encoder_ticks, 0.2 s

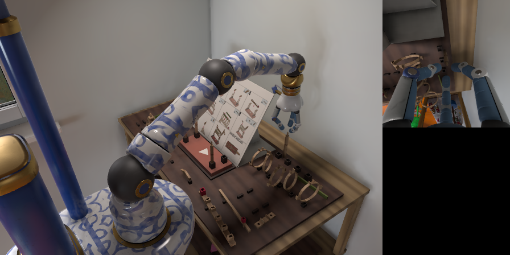R joints -5 56 -12 52 10 69 41, 696 1 165, 7 -1 -100, 70 -71 6, 24, tips 0 -20 146, 17 10 147, -17 10 147. Torso joints 508. Base. Camera -136 -531 833, 48 66 -57, 78 -62 -6
1986,2688,1912,2634,2161,2835,2516,24,0,-20,146,17,10,147,-17,10,147,508,0,0,2048

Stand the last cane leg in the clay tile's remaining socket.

1993,2713,1917,2597,2164,2860,2513,24,0,-20,146,17,10,147,-17,10,147,508,0,0,2048
